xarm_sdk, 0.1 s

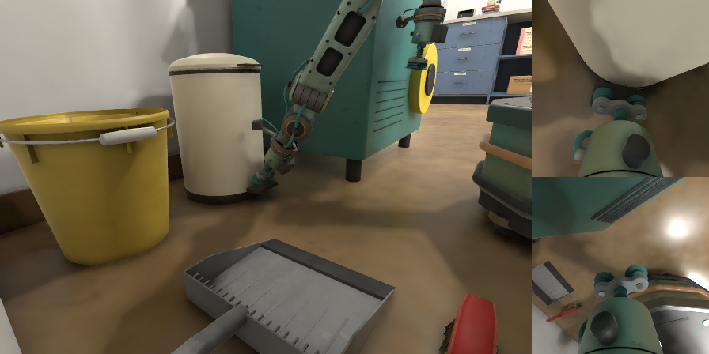R 445 -31 332, 10 6 -99, -25 -97 -8, 40. L 723 273 65, 58 3 -81, 3 -100 -1, 40. Camera 247 814 309, 62 -72 -32, -76 -64 -4
right.set_servo_cartesian([444.8, -31.2, 331.6, -175.5, -4.6, -14.7])
right.set_gripper_position(850)
left.set_servo_cartesian([723.1, 273.3, 65.4, -179.1, -35.7, 1.3])
left.set_gripper_position(850)

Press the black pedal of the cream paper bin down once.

right.set_servo_cartesian([444.7, -31.3, 331.8, -175.5, -4.6, -14.7])
left.set_servo_cartesian([725.1, 272.3, 51.2, -179.1, -36.3, 1.0])
